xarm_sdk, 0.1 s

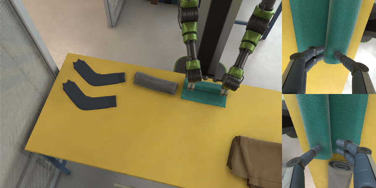R 425 -87 848, -3 0 -100, 100 0 -3, 34, tips 0 -26 145, 12 25 146, -12 25 147. L 425 111 848, -4 0 -100, -100 0 4, 22, tips 0 21 145, 12 -19 146, -12 -19 147. Base. Camera 1324 -147 2328, -45 -14 -88, -23 97 -3
right.set_servo_cartesian([425.1, -86.9, 847.8, -178.3, 0.2, 89.8])
right.set_gripper_position(229)
right.move_thumb(0.0, -26.2, 145.3)
right.move_index(11.5, 25.1, 146.4)
right.move_middle(-11.5, 24.6, 146.8)
left.set_servo_cartesian([425.4, 111.3, 847.8, 177.8, -0.2, -89.8])
left.set_gripper_position(151)
left.move_thumb(0.0, 20.6, 145.4)
left.move_index(11.5, -18.8, 146.2)
left.move_middle(-11.5, -18.7, 146.5)
base.move(0.0, 0.0, 0.0)

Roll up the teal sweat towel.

right.set_servo_cartesian([422.5, -86.7, 853.1, -179.0, 0.3, 89.8])
right.set_gripper_position(231)
right.move_thumb(0.0, -26.3, 145.3)
right.move_index(11.5, 25.2, 146.3)
right.move_middle(-11.5, 24.9, 146.9)
left.set_servo_cartesian([422.8, 111.4, 853.1, 178.8, -0.1, -89.8])
left.set_gripper_position(230)
left.move_thumb(0.0, 26.5, 145.4)
left.move_index(11.5, -24.7, 146.2)
left.move_middle(-11.5, -24.7, 146.5)
base.move(0.1, -0.2, 0.0)
